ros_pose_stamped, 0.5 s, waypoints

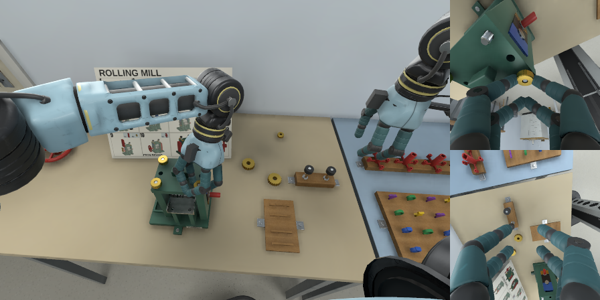R 331 -400 1129, 1 0 -100, -86 50 0, 36, tips 19 -26 131, 19 26 131, -19 26 131, -19 -26 131. L 376 -22 1050, -26 35 -90, -80 -59 0, 16, tips 18 16 129, 19 -16 130, -19 -4 128, -19 5 127. Base. Camera 125 -22 1487, 60 -17 -78, -28 -96 0
right_pose: {position: {x: 0.3308, y: -0.4002, z: 1.1293}, orientation: {x: -0.499, y: 0.867, z: 0.000, w: 0.004}}
right_gripper: {position: 0.0355}
right_thumb: {thumb_x: 0.0185, thumb_y: -0.0261, thumb_z: 0.1313}
right_index: {index_x: 0.0186, index_y: 0.0257, index_z: 0.1312}
right_middle: {middle_x: -0.0186, middle_y: 0.0259, middle_z: 0.1312}
right_ring: {ring_x: -0.0186, ring_y: -0.0260, ring_z: 0.1312}
left_pose: {position: {x: 0.3757, y: -0.0220, z: 1.0499}, orientation: {x: -0.870, y: 0.439, z: 0.200, w: 0.101}}
left_gripper: {position: 0.0157}
left_thumb: {thumb_x: 0.0181, thumb_y: 0.0158, thumb_z: 0.1293}
left_index: {index_x: 0.0186, index_y: -0.0161, index_z: 0.1303}
left_middle: {middle_x: -0.0186, middle_y: -0.0044, middle_z: 0.1276}
left_ring: {ring_x: -0.0186, ring_y: 0.0046, ring_z: 0.1274}
base: {forward: 0.0000, left: 0.0000, turn_left: 0.000}

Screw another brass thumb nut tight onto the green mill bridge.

right_pose: {position: {x: 0.3314, y: -0.4005, z: 1.1290}, orientation: {x: -0.500, y: 0.866, z: 0.000, w: 0.004}}
right_gripper: {position: 0.0356}
right_index: {index_x: 0.0186, index_y: 0.0260, index_z: 0.1314}
right_middle: {middle_x: -0.0186, middle_y: 0.0257, middle_z: 0.1312}
right_ring: {ring_x: -0.0186, ring_y: -0.0262, ring_z: 0.1311}
left_pose: {position: {x: 0.3839, y: -0.0222, z: 1.0499}, orientation: {x: -0.722, y: 0.654, z: 0.164, w: 0.152}}
left_gripper: {position: 0.0013}
left_thumb: {thumb_x: 0.0182, thumb_y: -0.0163, thumb_z: 0.1102}
left_index: {index_x: 0.0186, index_y: 0.0309, index_z: 0.0912}
left_middle: {middle_x: -0.0186, middle_y: 0.0329, middle_z: 0.0916}
left_ring: {ring_x: -0.0186, ring_y: -0.0327, ring_z: 0.0921}
base: {forward: 0.0002, left: 0.0000, turn_left: 0.000}
